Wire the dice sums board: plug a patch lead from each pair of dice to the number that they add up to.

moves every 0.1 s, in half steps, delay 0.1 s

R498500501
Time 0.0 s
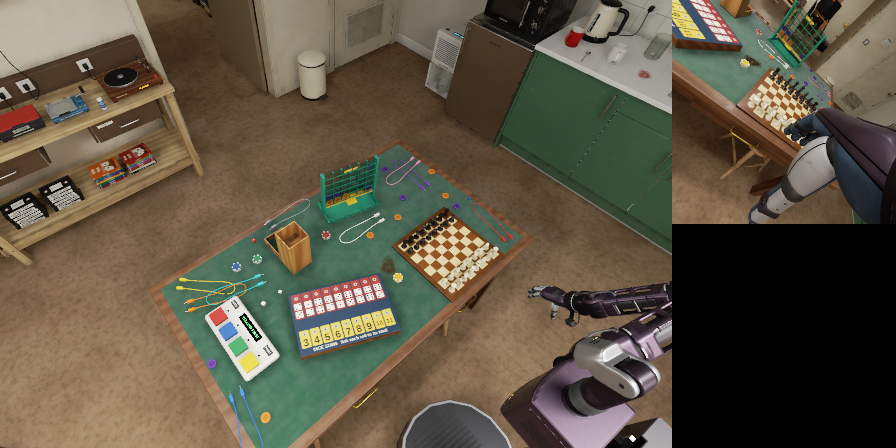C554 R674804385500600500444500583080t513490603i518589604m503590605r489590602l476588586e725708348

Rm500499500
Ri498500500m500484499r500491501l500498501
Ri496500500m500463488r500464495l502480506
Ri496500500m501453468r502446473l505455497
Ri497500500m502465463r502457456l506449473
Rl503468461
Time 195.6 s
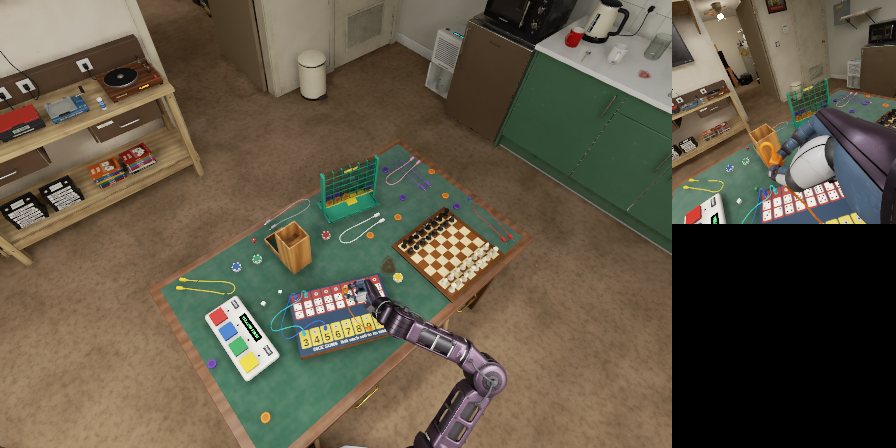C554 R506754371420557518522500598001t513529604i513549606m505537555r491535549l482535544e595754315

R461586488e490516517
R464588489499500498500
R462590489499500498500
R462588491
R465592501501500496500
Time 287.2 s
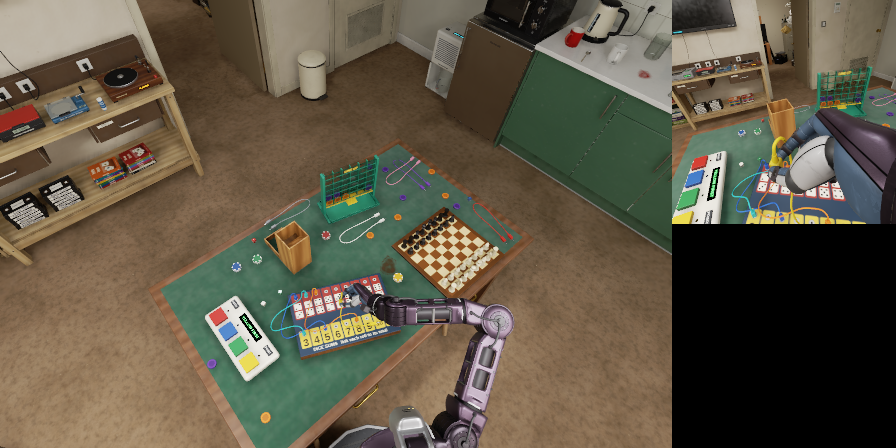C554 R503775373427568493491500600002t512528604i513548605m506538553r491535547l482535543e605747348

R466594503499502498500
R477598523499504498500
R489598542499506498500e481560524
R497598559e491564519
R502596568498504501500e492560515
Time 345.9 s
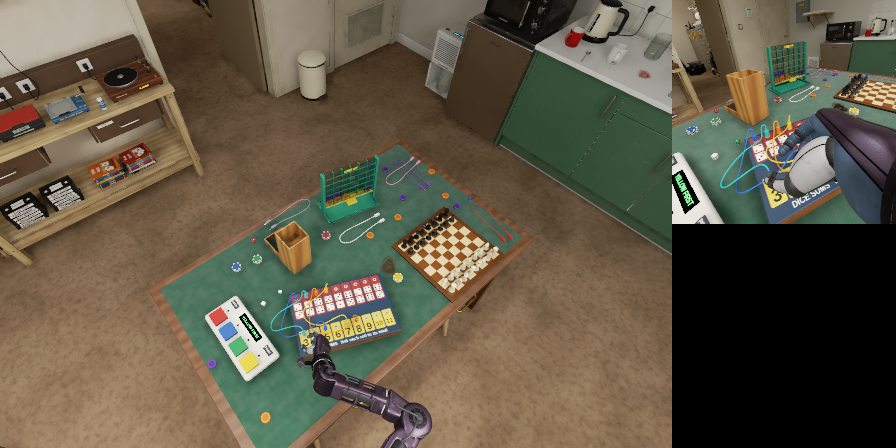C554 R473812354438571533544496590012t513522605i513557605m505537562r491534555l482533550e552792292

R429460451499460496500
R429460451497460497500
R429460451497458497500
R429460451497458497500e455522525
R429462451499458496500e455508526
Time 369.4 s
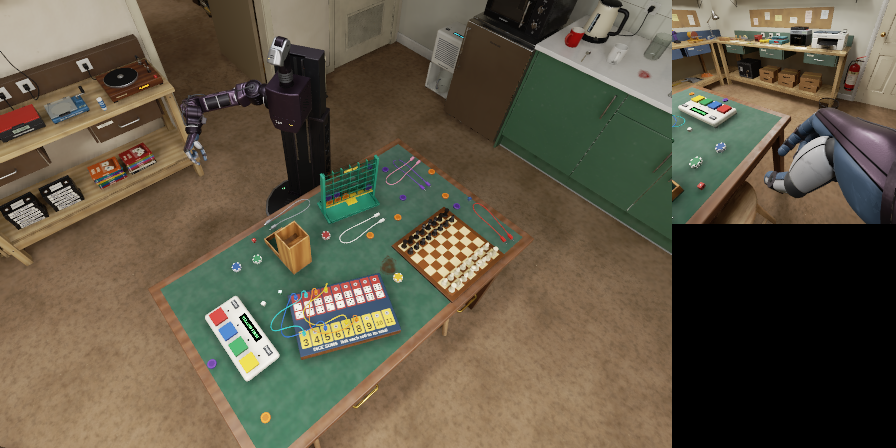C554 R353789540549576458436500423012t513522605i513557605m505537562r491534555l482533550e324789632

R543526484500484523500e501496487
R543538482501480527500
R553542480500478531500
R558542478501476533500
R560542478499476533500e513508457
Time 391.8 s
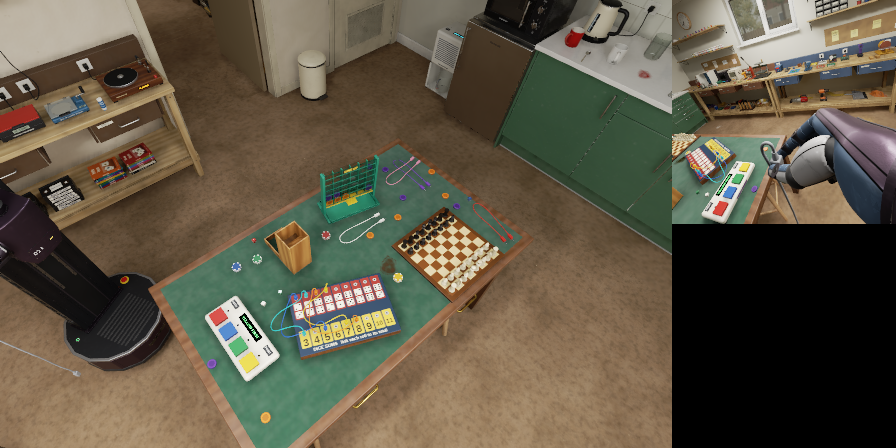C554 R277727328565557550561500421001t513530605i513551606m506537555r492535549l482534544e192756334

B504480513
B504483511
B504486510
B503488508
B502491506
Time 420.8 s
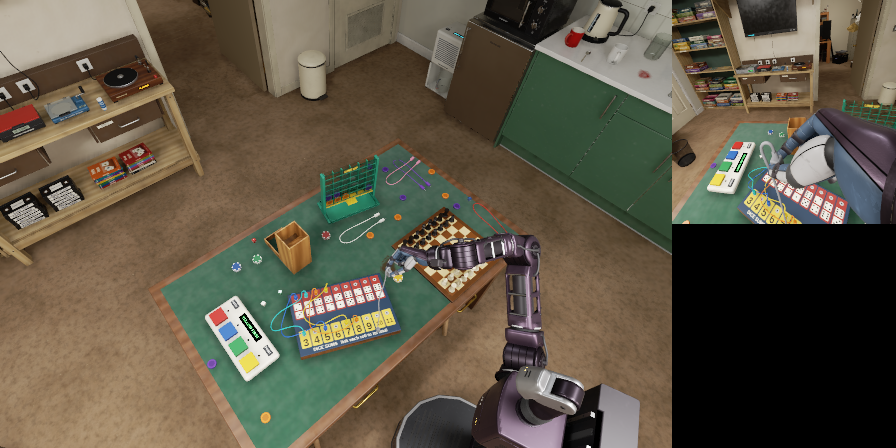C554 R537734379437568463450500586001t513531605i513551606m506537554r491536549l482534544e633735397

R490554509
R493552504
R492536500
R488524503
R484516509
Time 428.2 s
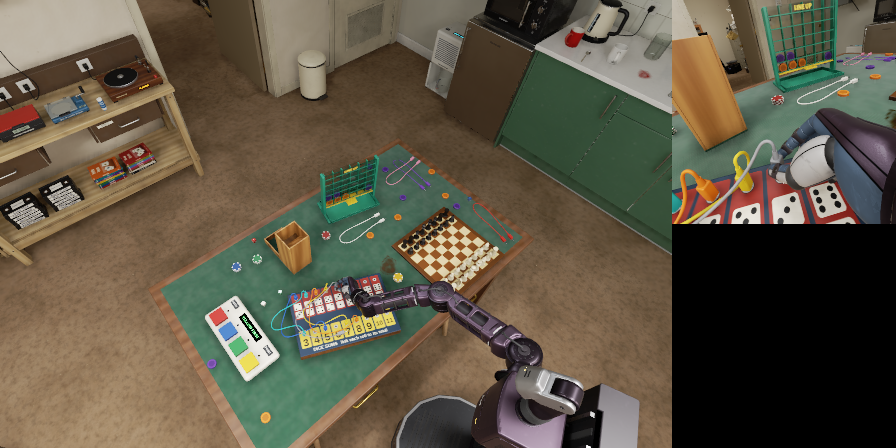C554 R500850424426564520524498597001t513531604i513551606m506537555r491536548l482534544e590802391

Rt501511496i502488496m500500499l500501499
Rt501513496i502486495m500500498r500500499
R499504498t501519492i503480492
R499508498498500501500t502526487i505473487
R501512498t502527487
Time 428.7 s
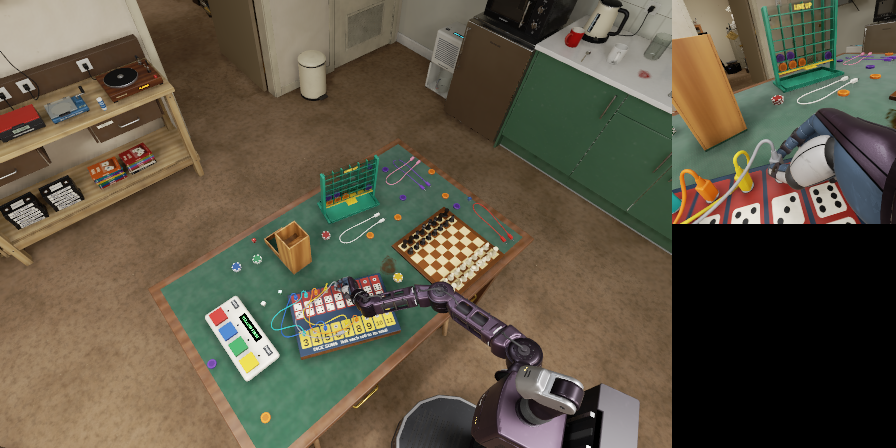C554 R499850424425564520524498597000t514531604i516550606m506538553r491536548l482535543e590802391

R501514498496500501500i502472486e503518495
R501518498t503525488e502520493
R499520496
R498522494
R498524492
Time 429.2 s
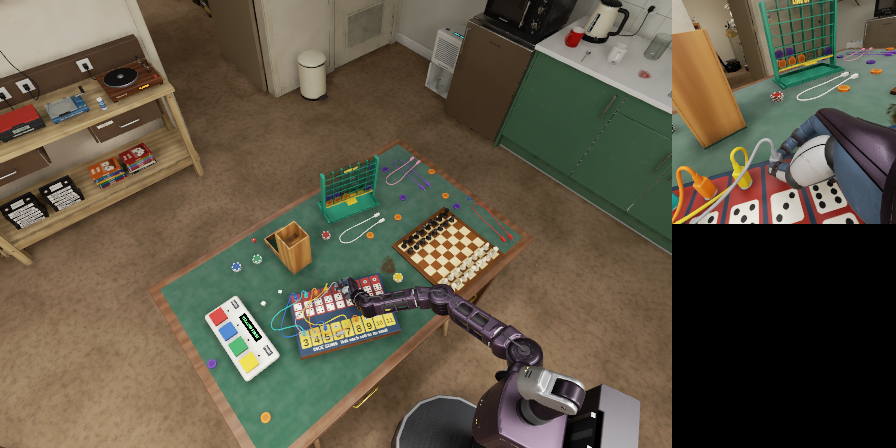C554 R500852424425563519524500597000t515532604i514550606m506537553r491536548l482535543e590805390

R498524492
hold
hold
R499506498t500524489i504474487
R500498500t500517493i503481492
R500498500t500506498i501493498
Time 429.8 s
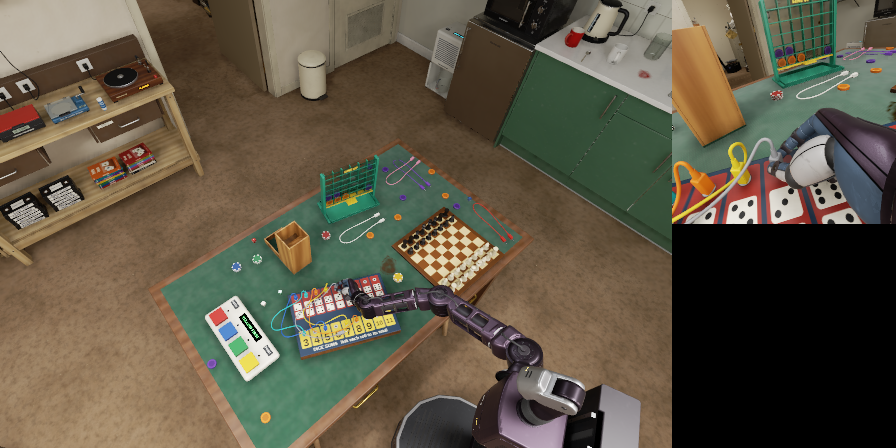C554 R500853424425563519524499597000t515532604i514550606m506537553r491536548l482535543e590806389

Rt500499500i498501500
R498496499t500498500i495504500
Rt500496500i498505500
Rt499492500i498507499m500499504r500500501l500498502
Rt498492500i498504499m500500505r500498505l500499502
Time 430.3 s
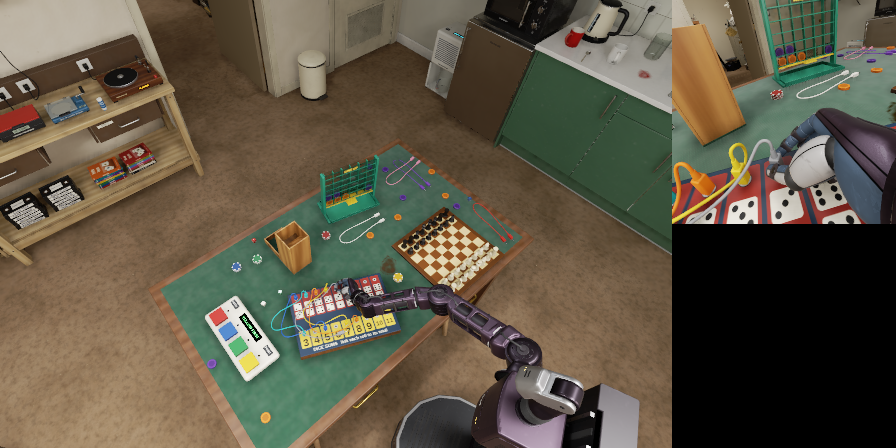C554 R499853424425564518524500597004t515529604i515554606m506537553r491536548l482535543e590805390

Rt498495500m499500505l500499505
R503494497i499499500m499500505r500499502l501499504
R519480493t499500500r500500502l500500503
R535458491m500499503
R542432489m500500502l500500501
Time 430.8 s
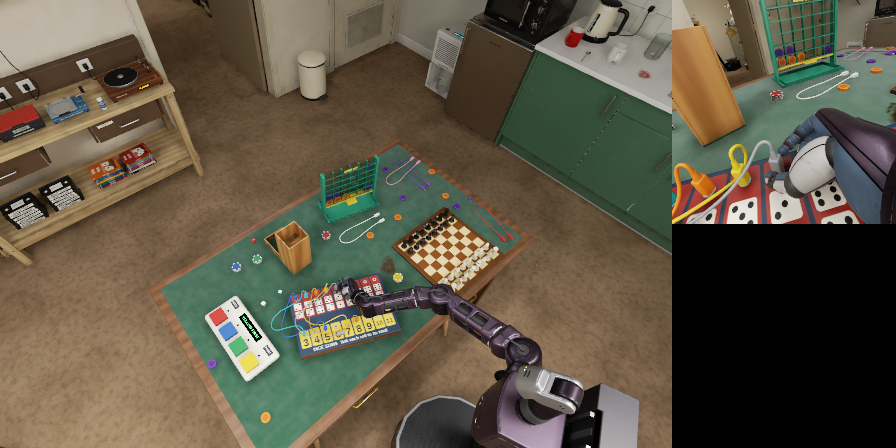C554 R500852424425564518524500597012t513522604i513557606m505537560r492534552l482533548e592805391

R541416489r500500502e547458543
R528416490
R519428493r500500502l501500501
R509456495
R505478497
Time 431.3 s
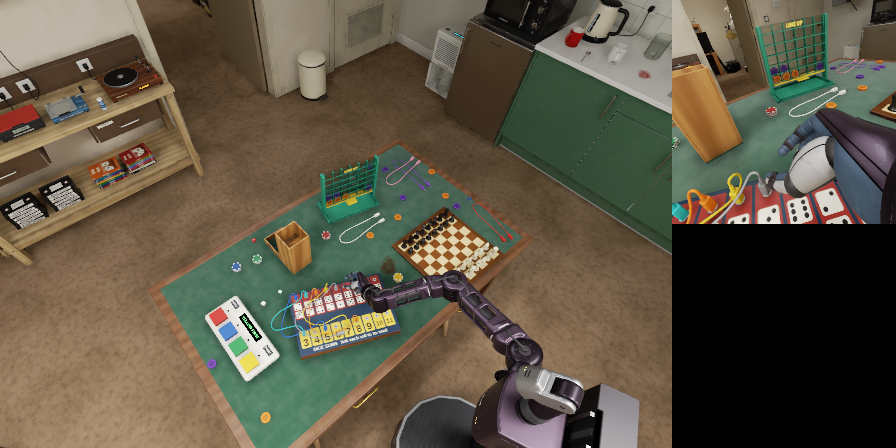C554 R508835422425564519524500597012t513522604i513557606m505536562r492534555l482533549e601797400

R501496498
hold
hold
R506498492505494495500
R511494489511486487500
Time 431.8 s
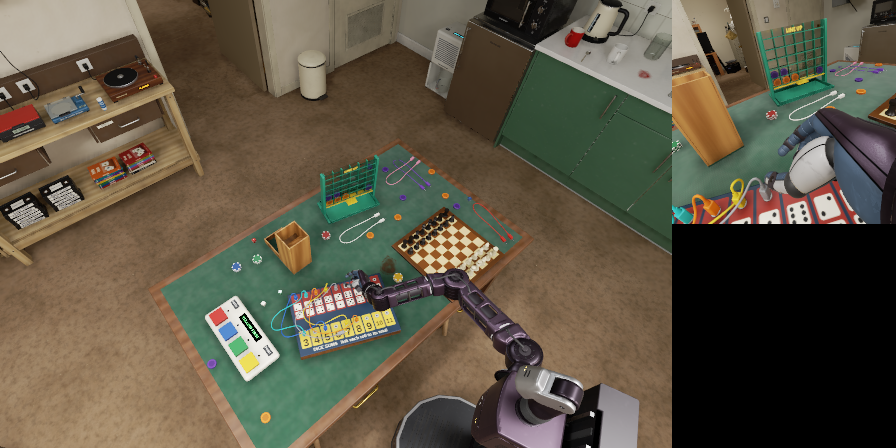C554 R509832422425564518524500597012t513522604i513557606m505536562r492534556l482533550e602796400

R516492483516478481500
R518490483519474478500
R518490481521474478500
R520490480520474476500e520476513
R519490478520472476500
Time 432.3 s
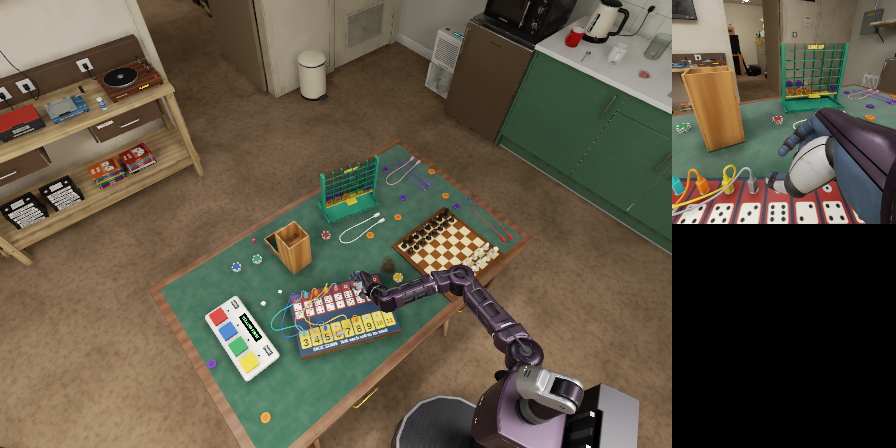C554 R513831418433573515505484599012t513522604i513557606m505536562r492534556l482533550e606793403

R520490480520472476500
R520490480520472476500
R520490480520472476500
R519490478520472476500
R519490478520472476500
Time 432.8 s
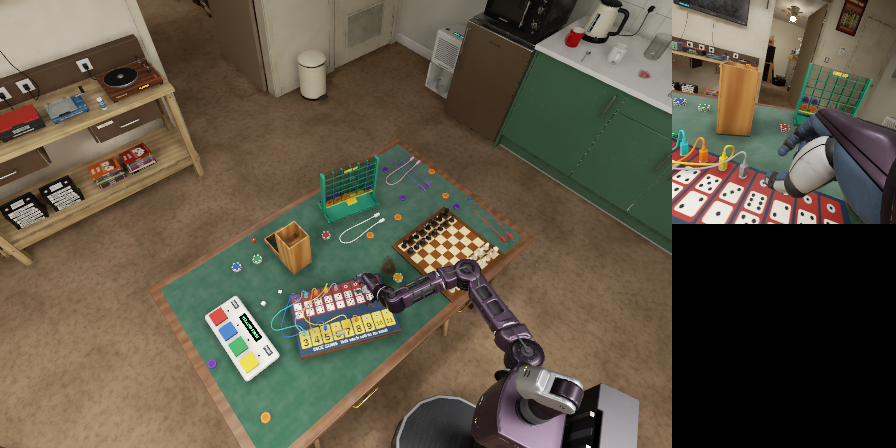C554 R518829414445583514477469592012t513522604i513557606m505536562r492534556l482533550e610788405

R519490478520472476500
R520490480520472476500
R520492480520472476500e519474507
R519492478520472476500
R517490479519472476500
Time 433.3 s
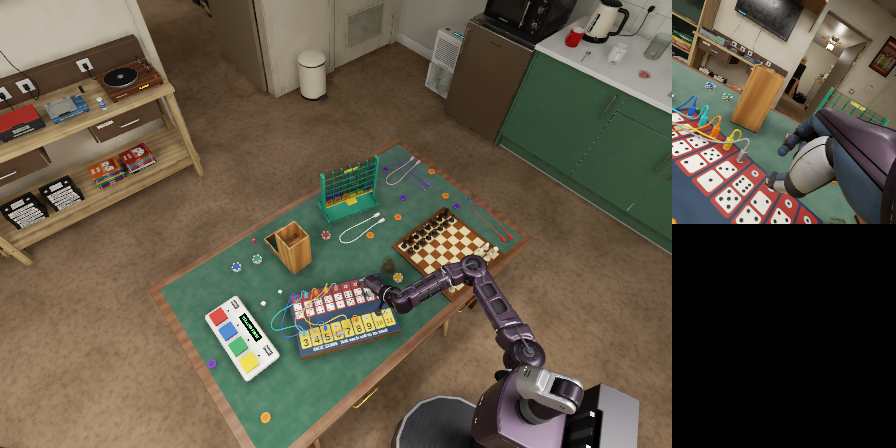C554 R523828410459589518450461578012t513522604i513557606m505536562r492534556l482533550e615784407

R519490478519474476500
R519492478520474476500
R519492478520472476500
R519492478520472476500
R519492476520472476500
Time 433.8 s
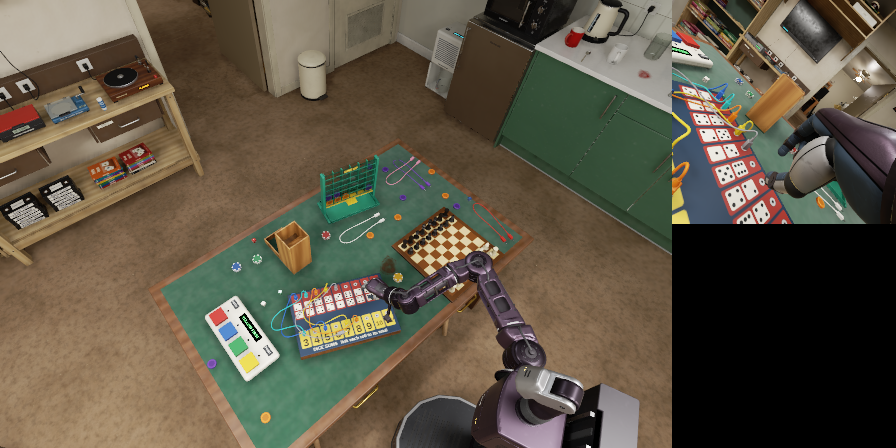C554 R528826405472593526427462557012t513522604i513557606m505536562r492534556l482533550e618779408

R519492476520472476500
R519492478520472476500
R519492478520472476500e506472500
R519494478520474474500e502474499
R519492476520474474500e502476499
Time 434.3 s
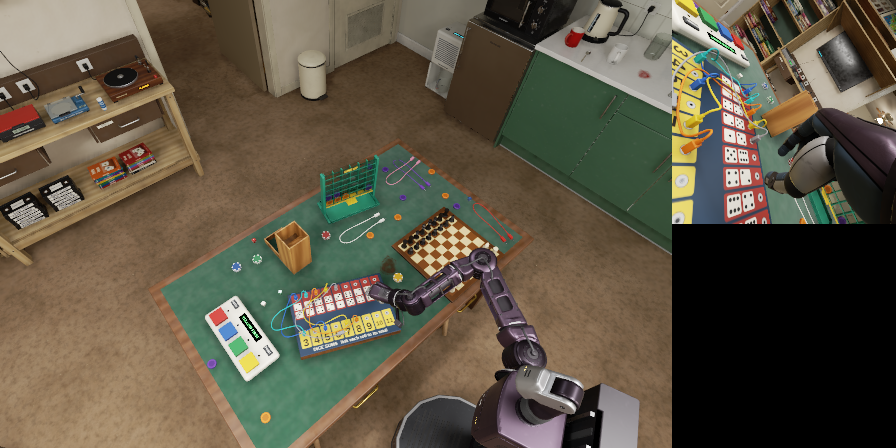C554 R533824401483592537410471532012t513522604i513557606m505536562r492534556l482533550e620775408

R519494478520472476500e504482499
R519492478520472476500
R521492478519472476500
R520492476520472476500
R519494478519474476500
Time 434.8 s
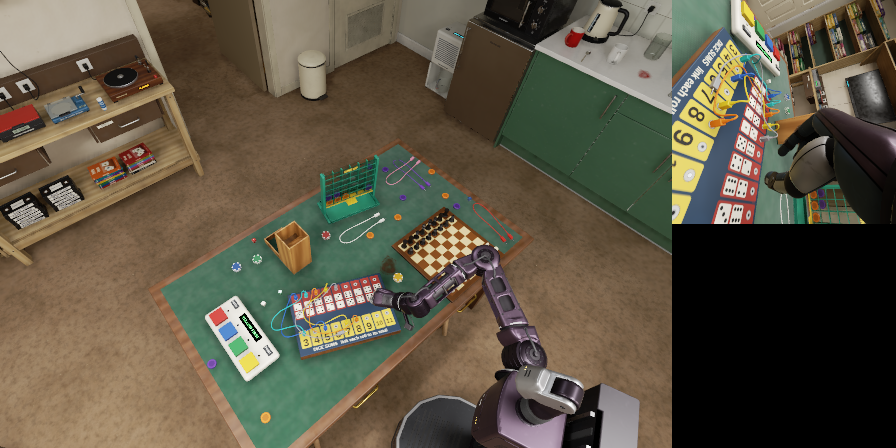C554 R538823396491587549401487506012t513522604i513557606m505536562r492534556l482533550e620770408

R516494481517478479500
R512496484512484484500
R508496490508490492500
hold
hold
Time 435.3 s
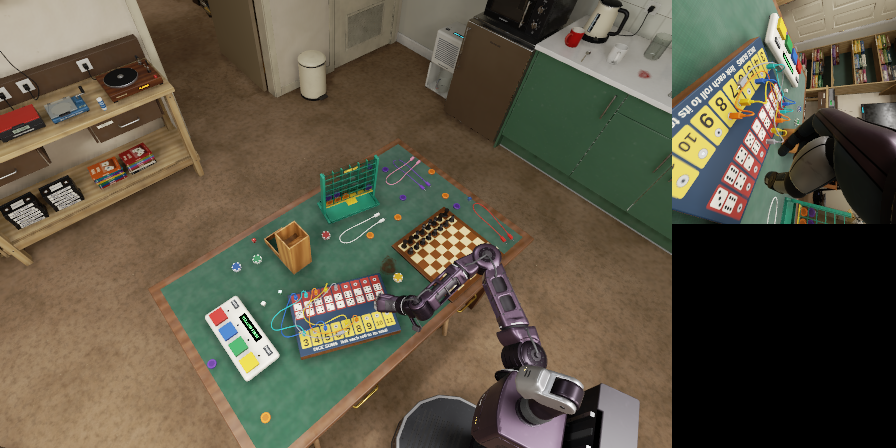C554 R541822393495582557400500491012t513522604i513557606m505536562r492534556l482533550e620766408

hold
R499496498
R501486498e502484499
R501472498e500468500
R499456498e500454500
R499444496e500450500
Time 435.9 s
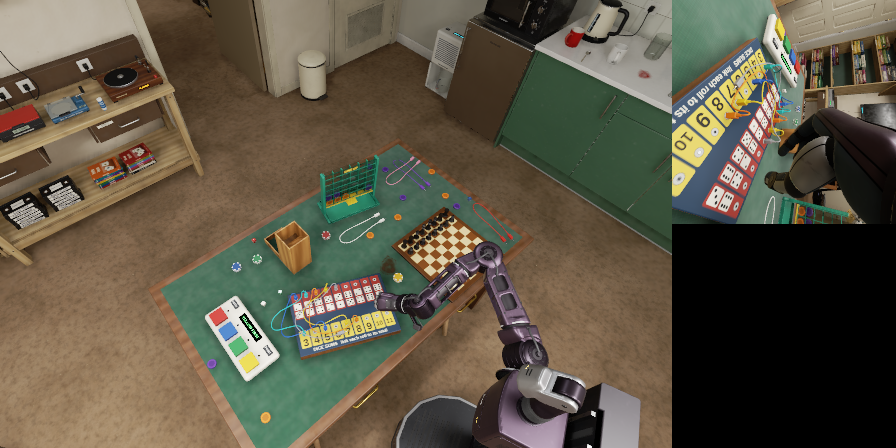C554 R541818394495582557400500491012t513522604i513557606m505536562r492534556l482533550e620764408

R499436498e504444499
R501442498e504450499
R501454498e502456501
R501456498e501458502
R499450498e500452500
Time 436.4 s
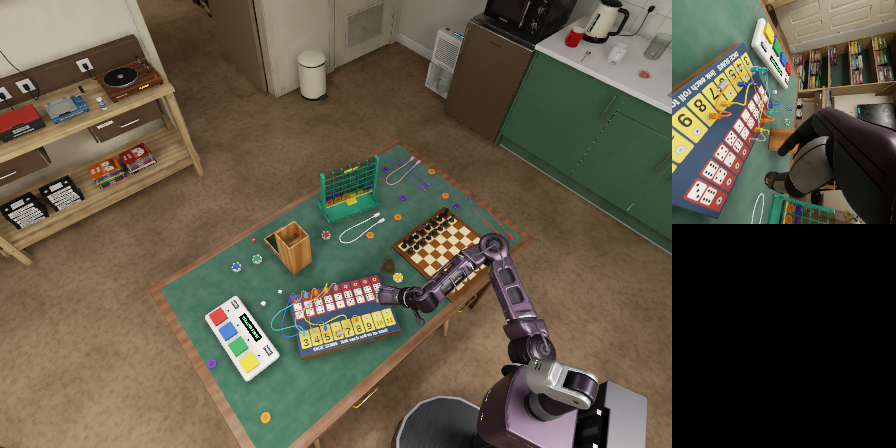C554 R541805393495582557400500491012t513522604i513557606m505536562r492534556l482533550e620752407

R499450498e500450500
R499450496e500450500
R499452498e500452500
R501452498e502452499
R501460498e500458500
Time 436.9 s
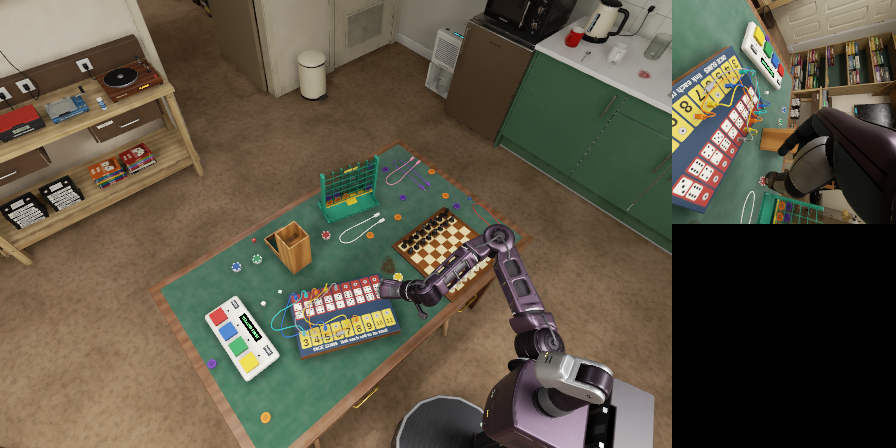C554 R541794394495582557400500491012t513522604i513557606m505536562r492534556l482533550e620740407

R501470498e500464500
R499486498e498482501
hold
hold
hold
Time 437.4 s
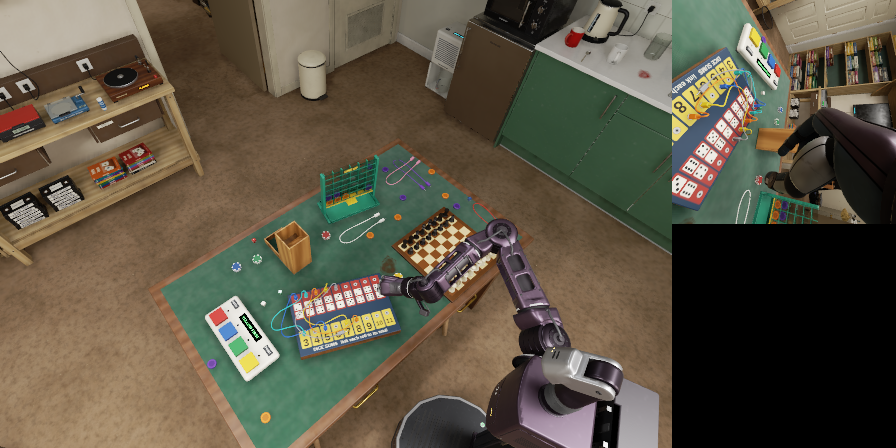C554 R541789394495582557400500491012t513522604i513557606m505536562r492534556l482533550e620733408

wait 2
B501502500
B504508502
R499498496 B508516504
B513524506
B516531507
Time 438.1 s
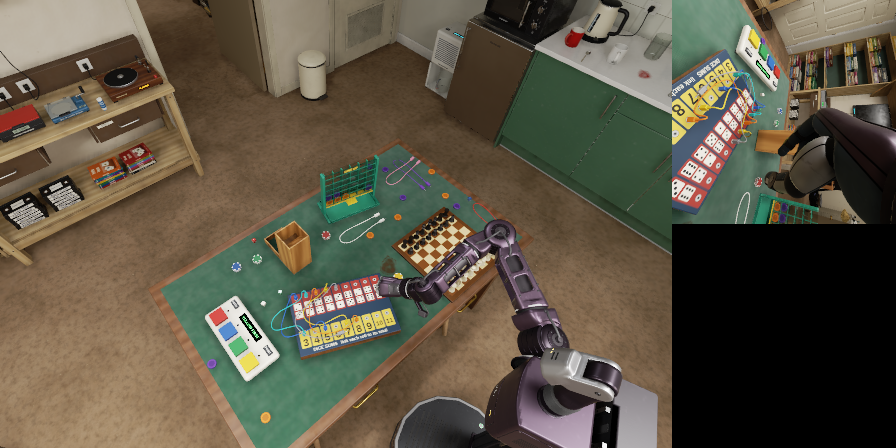C554 R538789392494582557400499491012t513522604i513557606m505536562r492534556l482533550e616733405

B520539508
B523546510
B527551512
B529556513
B531560513
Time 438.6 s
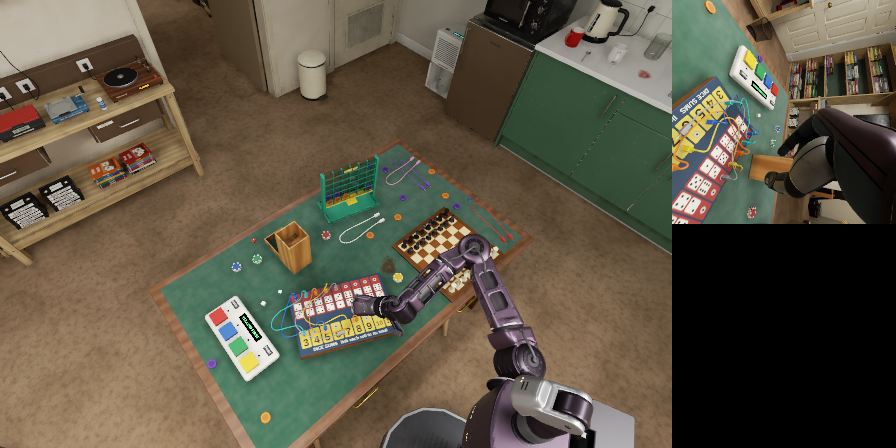C554 R516789374492582557401499488012t513522604i513557606m505536562r492534556l482533550e593733391

B532564514
B533566515
B534567515
B534566515
B534566515
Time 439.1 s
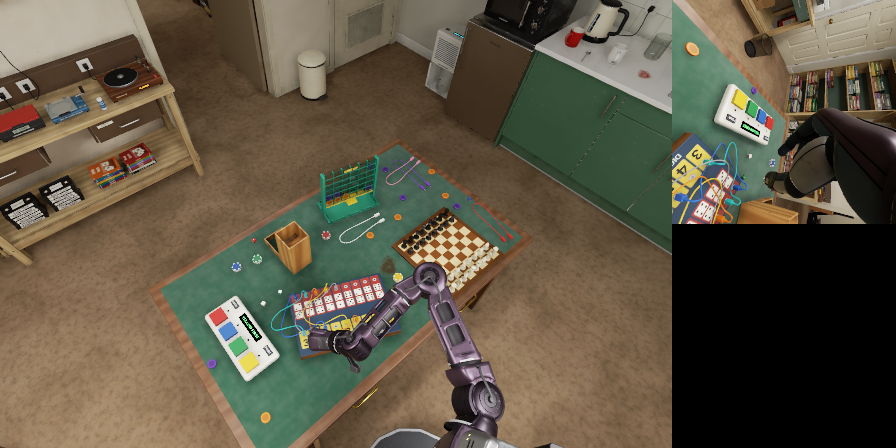C554 R482789347490582557402500483012t513522604i513557606m505536562r492534556l482533550e559733368

B533564515
B531561514
B529558513
B527552512
B524546510
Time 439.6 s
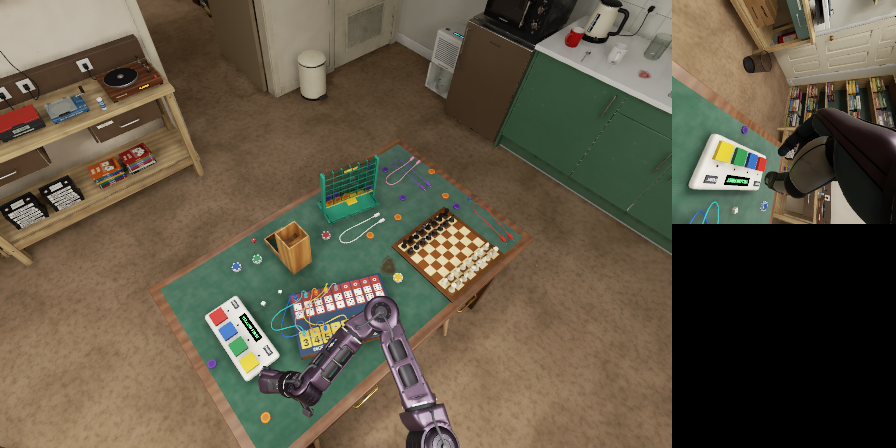C554 R450789318487582556403500478012t513522604i513557606m505536562r492534556l482533550e527733343

B521540509
B517533507
B513525506
B508517504
B504509502
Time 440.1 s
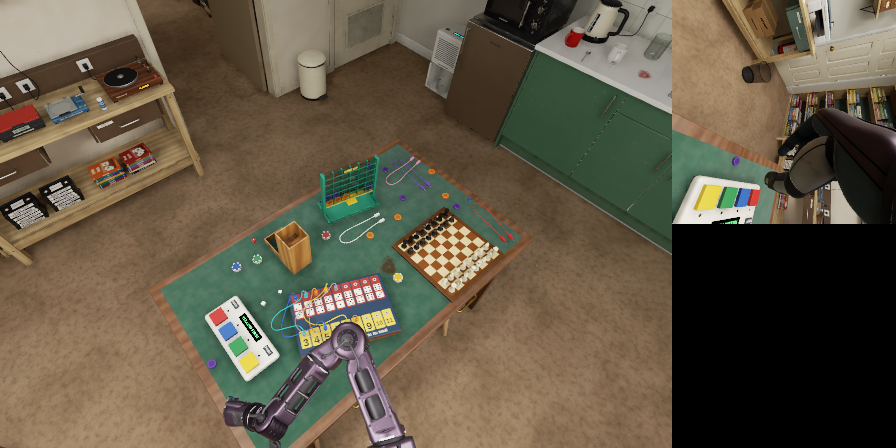C554 R431789300485582556403500475012t513522604i513557606m505536562r492534556l482533550e508733327

hold
hold
hold
hold
hold
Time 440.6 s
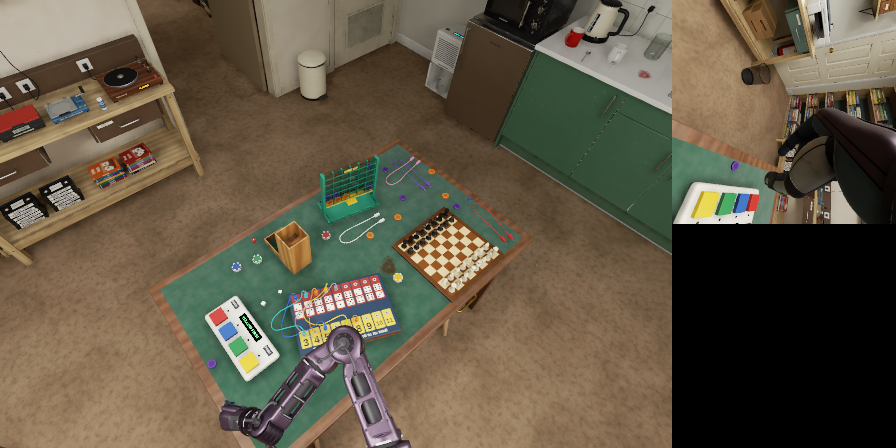C554 R430789298485582555403499474012t513522604i513557606m505536562r492534556l482533550e505733325

hold
hold
R504500501500502500500
R516510514500510500500
R532522533502520499500
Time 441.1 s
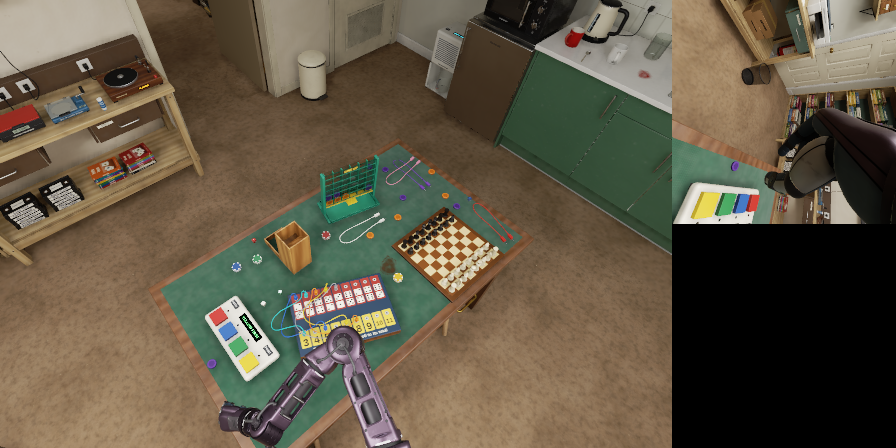C554 R430789298485582555403500475012t513522604i513557606m505536562r492534556l482533550e505733325

R549536551502530499500
R558544563502536499500
R564546570502540499500
R564546570502540499500e542524511
R564548570501540498500e542518511
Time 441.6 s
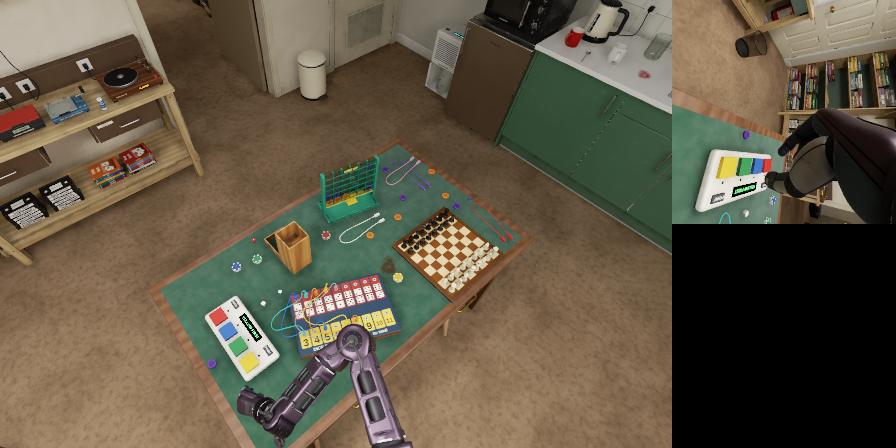C554 R441797310499581558400500498012t513522604i513557606m505536562r492534556l482533550e513739328

R564548570501540498500
R565548572503542497500
R563548572504540499500
R563546572504540499500
R565548574502540499500
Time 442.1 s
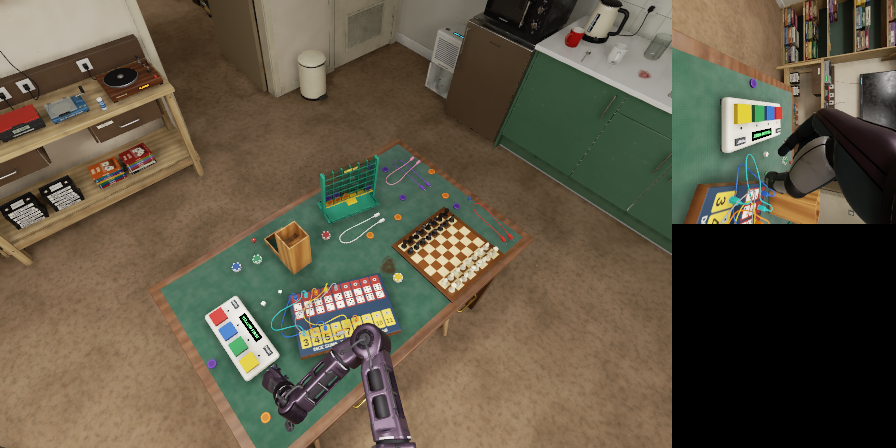C554 R457809328519581556405501531012t513522604i513557606m505536562r492534556l482533550e523744330

R565546572502542499500
R565546572502540499500
R563546572504540499500
R565548574503540497500
R565548574501542498500
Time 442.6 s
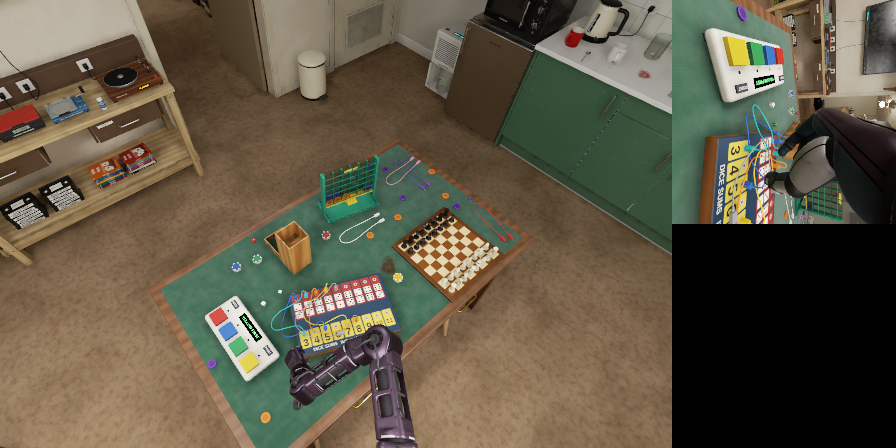C554 R473820345537580548421501561012t513522604i513557606m505536562r492534556l482533550e530748331

R565546574502542499500
R563546574502540499500e498508501
R563546572502540499500e487512499
R563546572502540499500e481514499
R562544568502538499500
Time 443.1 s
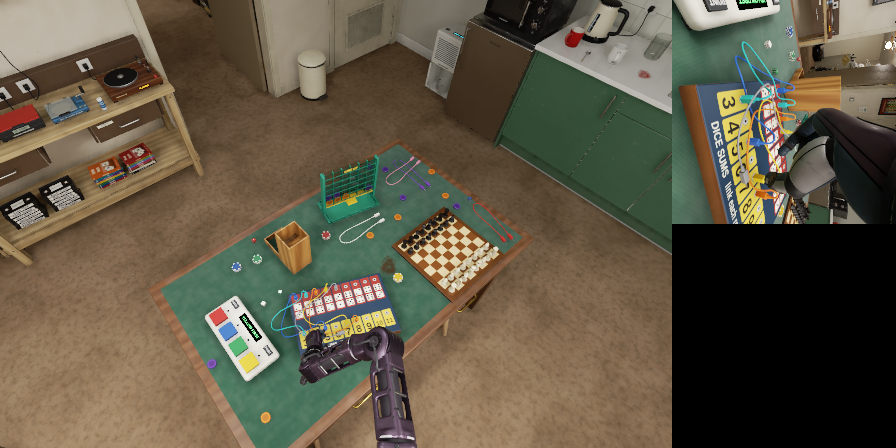C554 R489832363552579533445501584012t513522604i513557606m505536562r492534556l482533550e530751331

R552536561504532499500
R542528547502526499500e491528496
R523514525502514499500e495516497
Re504512499
R502498499
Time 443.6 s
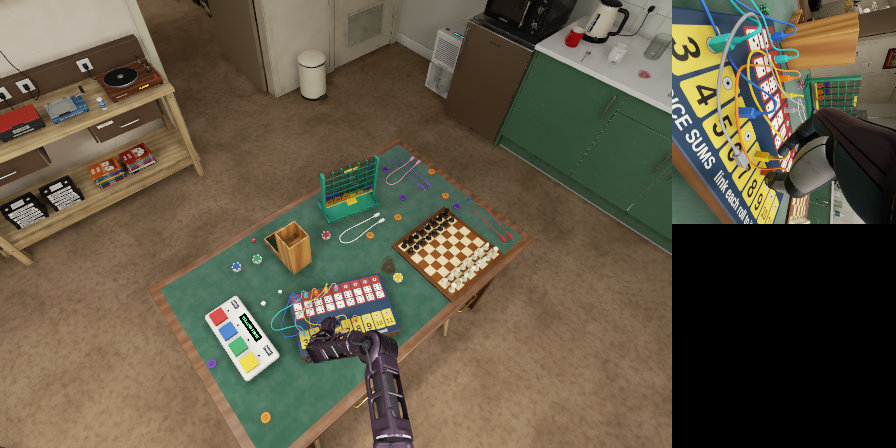C554 R501840376560578520468500595012t513522604i513557606m505536562r492534556l482533550e527756330

hold
hold
R504524499500498500500
R507546502500496500500
R507560502500496500500
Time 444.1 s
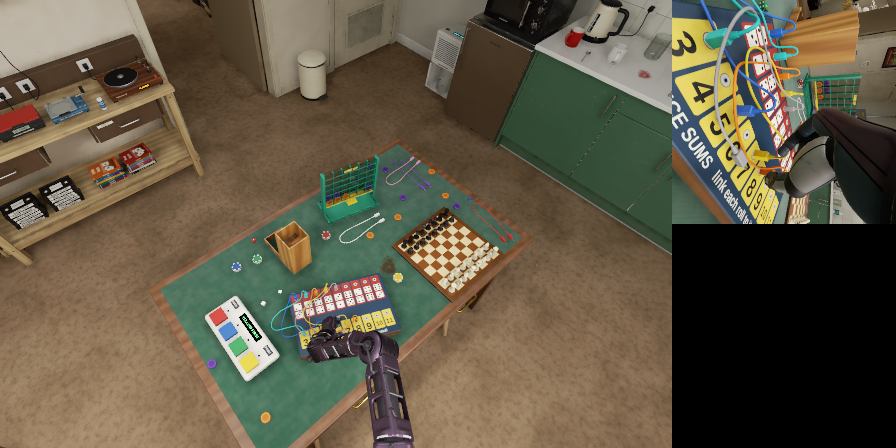C554 R501841376559578521468500595012t513522604i513557606m505536562r492534556l482533550e527757330

R502554501
R501544498
R501532498
R499518498
R499506498500498500500
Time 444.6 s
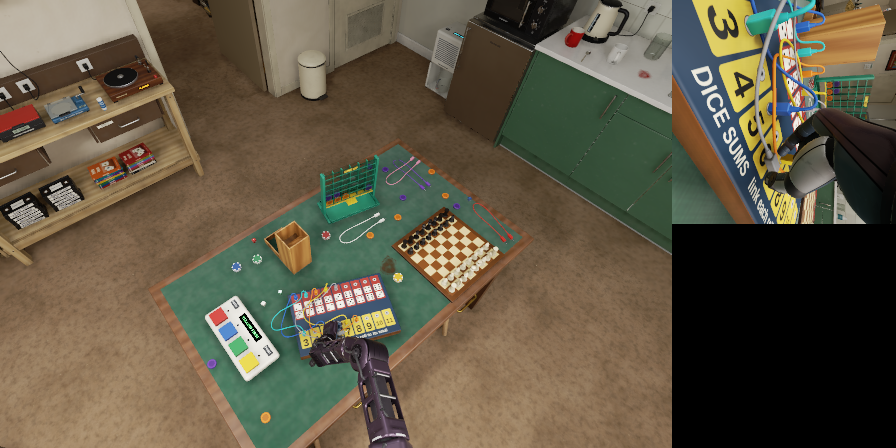C554 R502854377559578521466500594012t513522604i513557606m505536562r492534556l482533550e522764327

R499500498
Rt500505500i500493500
hold
Rt500505500i501493500
Rt500505500i501491499
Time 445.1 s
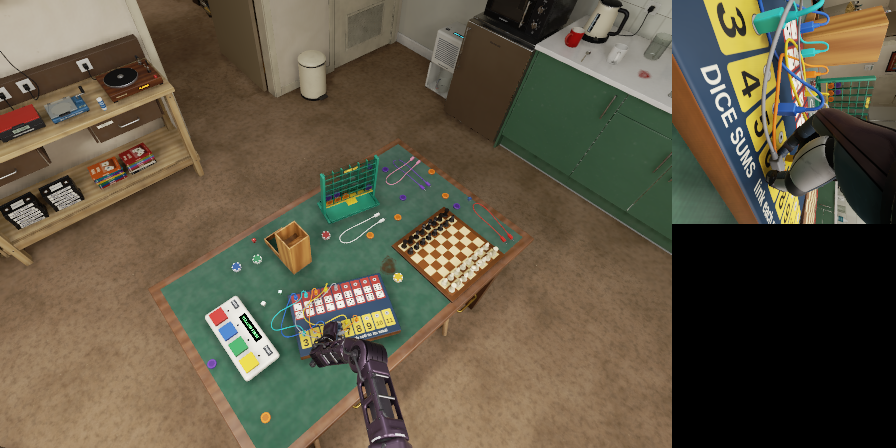C554 R502855377559578522465500594006t512526605i513553606m505536562r492534556l482533550e521765327

Rt500504500i501491499
Rt500501500i501490499
Rt500499500i501490498
Rt500502499i501493498
Rt501509498i502488497m500500499r500500499
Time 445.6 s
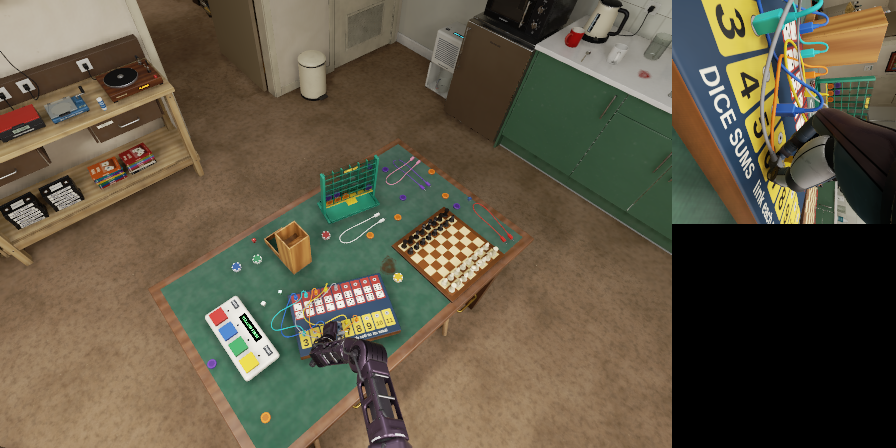C554 R502855377559578522465500594003t512527605i513549607m505536562r492534556l482533550e521765327

Rt502515496i503483494m500500497r500500497l500500498
Rt502518494i503480492
Rm500500497
Rm500500497r500500498l501500498
Rt503515495i501479492r500500498
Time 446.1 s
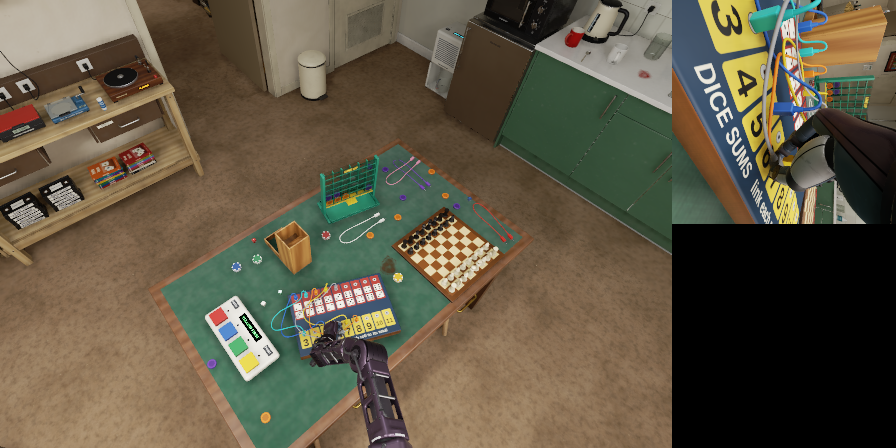C554 R503854378559578522465499594000t511530604i516549607m505537559r492534553l482533548e521765327

Rm500500497r500500498l500500498
Rr500500498l500500498
hold
Rm500500498r500500498l500500498
hold
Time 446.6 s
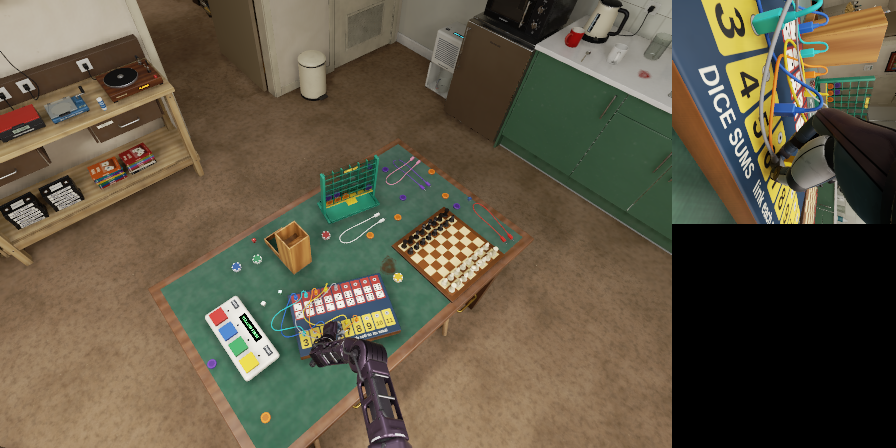C554 R502855377559578522465500594000t510529604i513548607m505537555r492534550l482533545e521765327

hold
Rm500501499r500501499l500501499
R501494496
R501474496
R501452498
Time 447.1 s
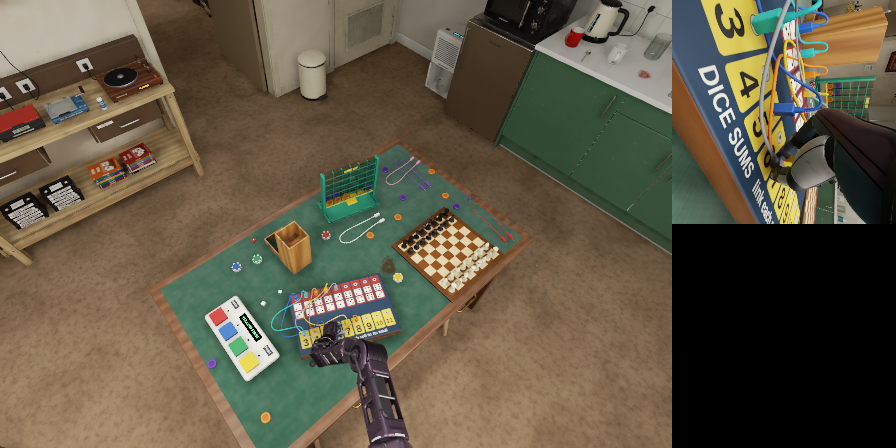C554 R502854377559578522465500594001t510529604i513547606m505538553r492535548l482534543e521765327

R502440499r500501499l500501499
R501446498
R499466498
hold
hold
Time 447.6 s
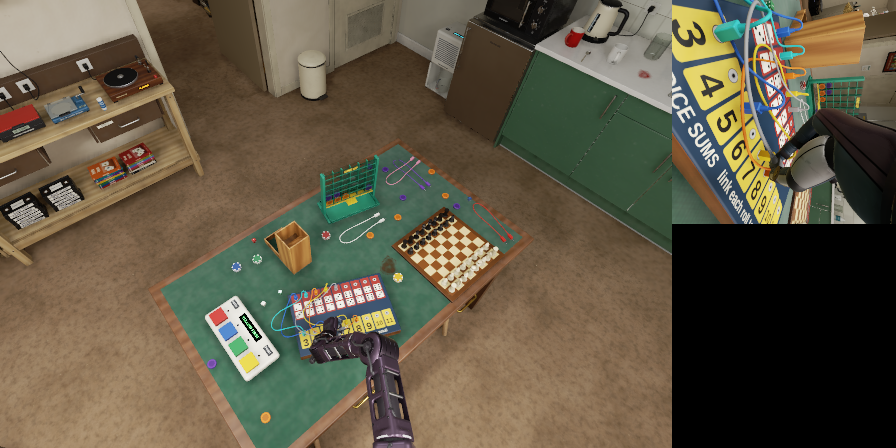C554 R503843377559578522465500594001t510528605i513547606m505538553r492535547l482535542e528758330

hold
hold
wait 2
Re508508498
Re518518497
Re524524496
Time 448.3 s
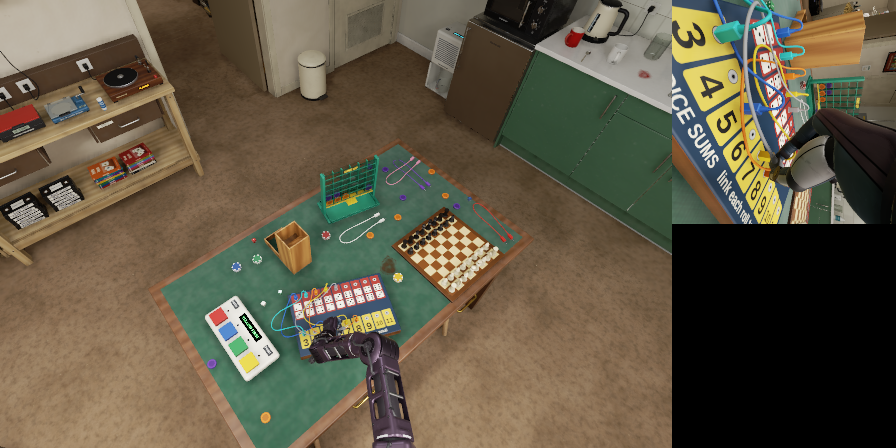C554 R502843377559578522465500594001t510528605i513547606m505538553r492535547l482535542e528758329

Re524524496
Re521522494
Re519524495
Re517524493
Re517524493
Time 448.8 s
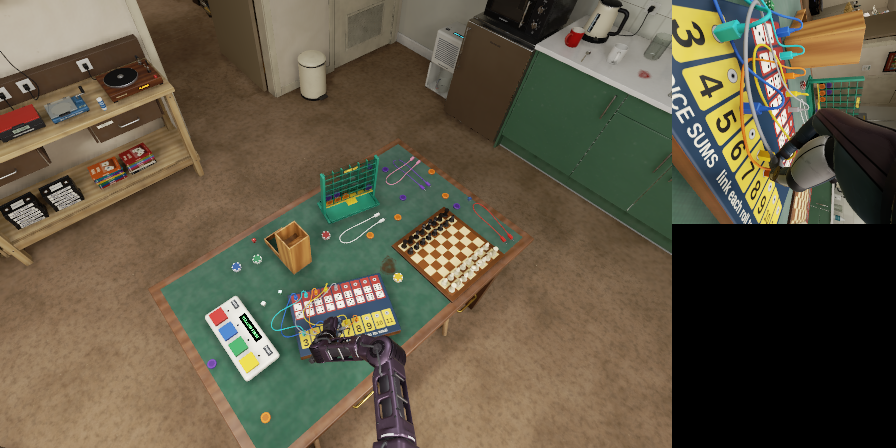C554 R502843377559578522465500594001t510528605i513547606m505538553r492535547l482535542e534764328

Re516524491
Re516526491
Re516528490
Re517532487
Re515530488
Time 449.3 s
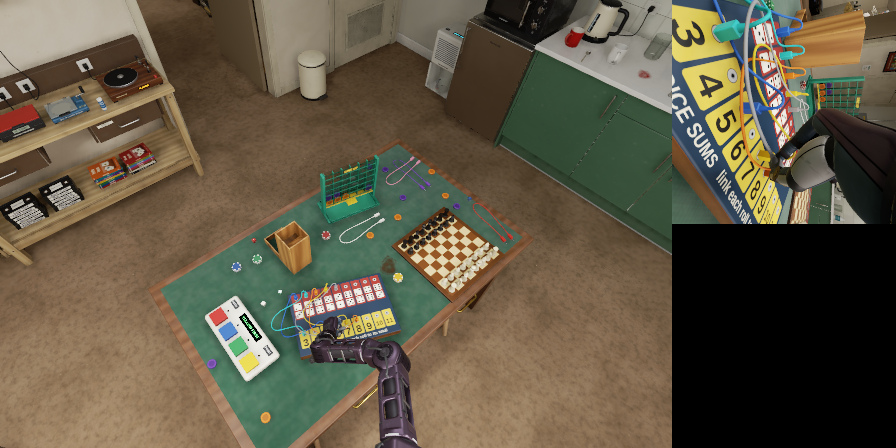C554 R502843377559578522465500594001t510528605i513547606m505538553r492535547l482535542e539771326

Re515534486
Re514540482
Re515544477
Re512548474
Re509550473
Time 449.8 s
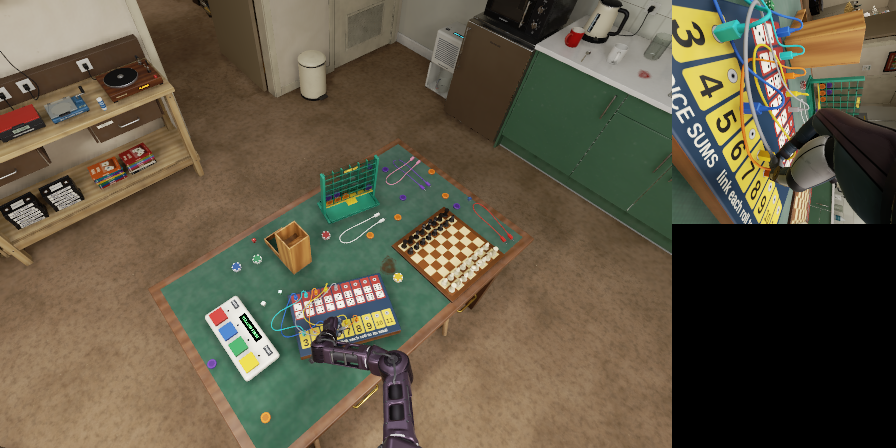C554 R502843377559578522465500594001t510528605i513547606m505538553r492535547l482535542e542778323

R499500496e506554467
Re503556464
Re497558459
Re491558457
R498486499e483562451
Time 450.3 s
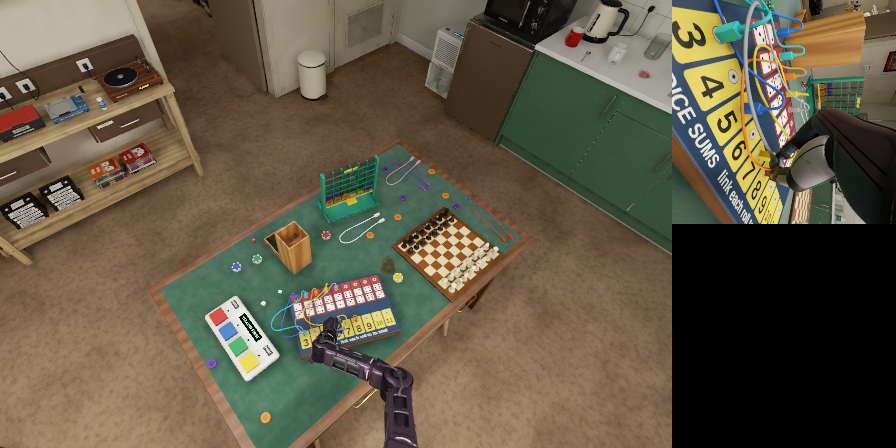C554 R502843377559578522465500594001t510528605i513547606m505538553r492535547l482535542e543790315

R494462500e460580428
R494436500502500501500e432584415
R492418502504504507500e402566421
R483404507506510513500e382532445
R469394515508516521500e366500470
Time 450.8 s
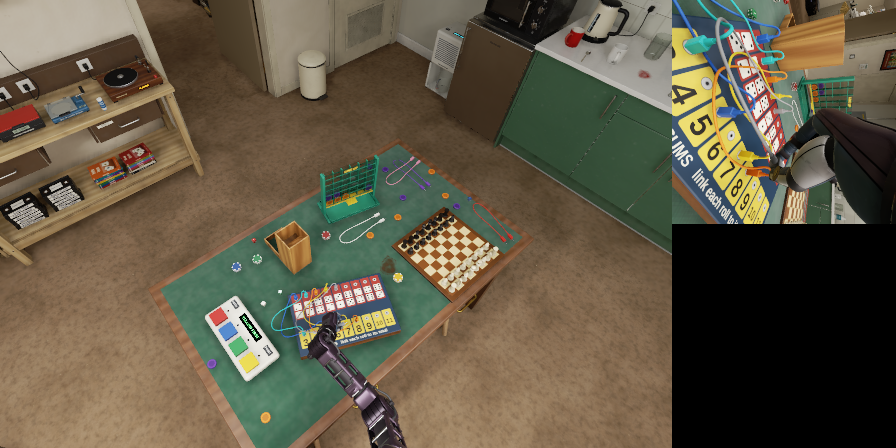C554 R501829378555581521468497595001t510528605i513547606m505538553r492535547l482535542e526809296

R456388520508520529500e365474493
R448386522509522533500e373452507
R448388522509524535500e383438513
R450396522511524534500e389426509
R454408521511524534500e393420504
